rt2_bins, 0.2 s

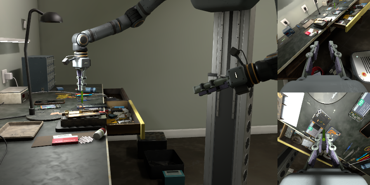R 354 -581 876, 0 -1 -100, -10 -99 1, 9. L 435 85 938, 16 -91 -37, -95 -4 -31, 32. Camera 1249 440 1081, -79 -59 -17, -60 80 0

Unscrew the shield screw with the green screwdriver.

0 128 128 127 128 128 128 255 128 128 128 128 128 128 177
